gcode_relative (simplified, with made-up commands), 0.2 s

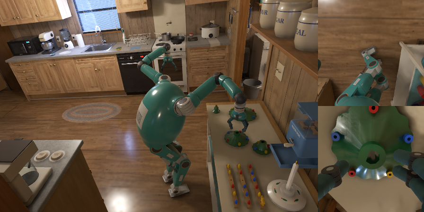R 349 -447 100, 0 0 -100, 62 -78 0, 55, tips 0 -37 145, 12 36 147, -12 36 147. L 238 524 210, 0 -1 -100, 89 -46 0, 126, tips 0 75 145, 12 -74 147, -12 -74 147. Base. Camera -386 -1330 1000, 21 83 -53, 94 -31 -12

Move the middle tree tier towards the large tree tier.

T1 G91 G1 X0.0 Y-0.9 Z-7.2 A0.0 B0.0 C0.0 S48.5
T1 M100 (thumb) 0.0 5.5 -0.8
T1 M100 (index) 0.0 -4.9 0.1
T1 M100 (middle) 0.0 -4.9 -0.1
